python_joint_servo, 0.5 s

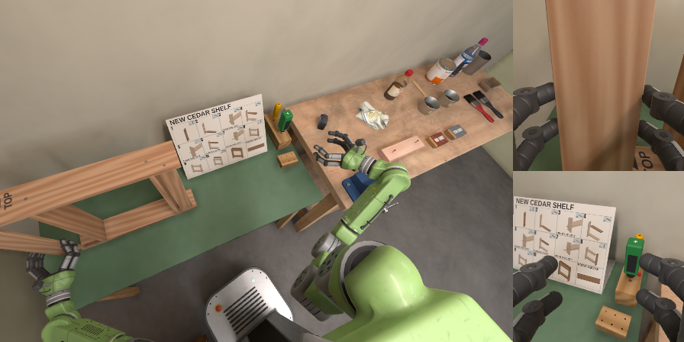R joints 76 -11 57 81 114 -122 79, 408 -524 339, 93 17 -34, 18 -98 -1, 71, tips 18 -44 147, 18 44 147, -18 44 147, -18 -43 146. L joints 40 10 26 37 119 -62 -1, 666 436 126, 98 -19 0, -19 -98 5, 69, tips 18 42 146, 18 -42 146, -18 -42 147, -18 42 146. Torso joints 759. Base. Camera 230 11 1035, 29 -33 -90, -58 -81 11
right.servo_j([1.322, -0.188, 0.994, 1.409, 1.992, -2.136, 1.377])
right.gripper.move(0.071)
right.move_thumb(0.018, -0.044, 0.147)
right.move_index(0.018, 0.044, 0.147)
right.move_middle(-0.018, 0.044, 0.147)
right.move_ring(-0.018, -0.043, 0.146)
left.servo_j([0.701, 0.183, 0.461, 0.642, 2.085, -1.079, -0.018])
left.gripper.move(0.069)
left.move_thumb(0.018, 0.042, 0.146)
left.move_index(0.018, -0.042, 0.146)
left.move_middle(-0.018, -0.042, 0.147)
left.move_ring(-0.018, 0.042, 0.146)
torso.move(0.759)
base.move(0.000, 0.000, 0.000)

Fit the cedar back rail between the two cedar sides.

right.servo_j([1.319, -0.188, 0.993, 1.409, 1.988, -2.134, 1.377])
right.gripper.move(0.072)
right.move_ring(-0.018, -0.044, 0.146)
left.servo_j([0.702, 0.192, 0.446, 0.634, 2.093, -1.083, -0.033])
left.gripper.move(0.054)
left.move_thumb(0.018, 0.018, 0.142)
left.move_index(0.018, -0.007, 0.138)
left.move_middle(-0.018, -0.007, 0.138)
left.move_ring(-0.018, 0.007, 0.138)
